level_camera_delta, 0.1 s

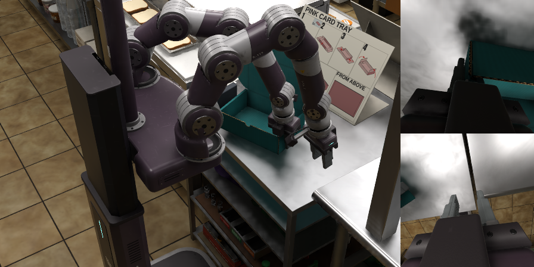R 312 1133 1224, 18 98 11, 50 1 -87, 37. L 234 1242 1427, 11 99 12, -77 1 63, 13. Base. Camera 1287, -3 64 77, 100 4 0

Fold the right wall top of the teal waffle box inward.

R500500500 L479511501501526500491 B500500500
